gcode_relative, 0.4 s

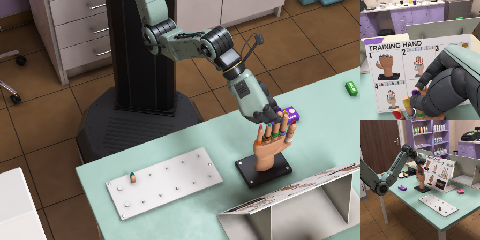R 517 503 267, -14 63 -76, 98 22 0, 3, tips 20 41 148, 21 72 150, 8 54 76, -13 51 68. Base. Camera 1562 367 1562, -60 -8 -79, -14 99 1

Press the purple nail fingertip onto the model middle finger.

G91 G1 X0.1 Y-0.4 Z-6.0 A0.0 B0.0 C0.0 S0.0
